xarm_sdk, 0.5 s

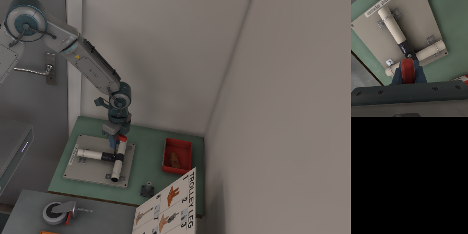R 488 179 109, 0 0 -100, 38 92 0, 17. Base. Camera 622 -705 1041, 5 76 -65, 98 10 19
arm.set_servo_cartesian([487.9, 178.8, 109.1, -179.9, -0.3, 157.6])
arm.set_gripper_position(133)
base.move(0.0, 0.0, 0.0)

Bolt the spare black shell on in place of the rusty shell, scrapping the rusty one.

arm.set_servo_cartesian([487.9, 175.8, 108.4, -180.1, -0.3, 209.1])
arm.set_gripper_position(3)
